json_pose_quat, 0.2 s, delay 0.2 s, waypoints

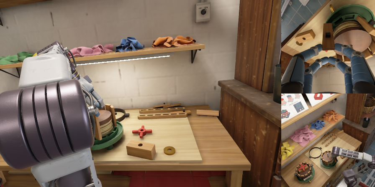R 537 35 210, 29 -29 -91, 59 81 -7, 26, tips 18 -20 147, 18 22 147, -18 6 142, -18 -5 142. Base. Camera -54 -240 458, 94 14 -31, 11 -99 -11
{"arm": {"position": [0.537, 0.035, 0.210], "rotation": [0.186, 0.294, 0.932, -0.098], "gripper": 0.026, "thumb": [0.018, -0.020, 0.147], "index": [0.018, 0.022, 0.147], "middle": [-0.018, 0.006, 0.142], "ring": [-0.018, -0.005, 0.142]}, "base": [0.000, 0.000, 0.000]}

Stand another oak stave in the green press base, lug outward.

{"arm": {"position": [0.526, 0.117, 0.209], "rotation": [0.254, 0.252, 0.933, -0.037], "gripper": 0.011, "thumb": [0.018, -0.001, 0.140], "index": [0.018, -0.006, 0.136], "middle": [-0.018, -0.005, 0.137], "ring": [-0.018, 0.005, 0.137]}}
